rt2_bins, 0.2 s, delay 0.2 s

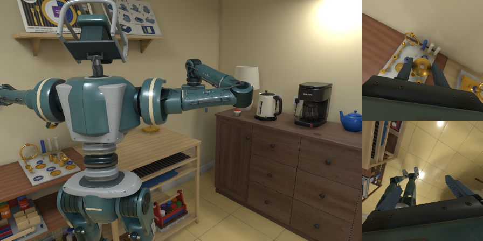R 299 -335 409, 0 0 -100, 0 -100 0, 110. L 450 546 259, 28 65 -70, 92 -40 0, 47. Base. Camera -848 -439 696, 95 14 -28, 14 -99 -2

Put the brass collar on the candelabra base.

0 128 128 128 128 128 128 0 127 95 144 127 128 113 174 128 128 128
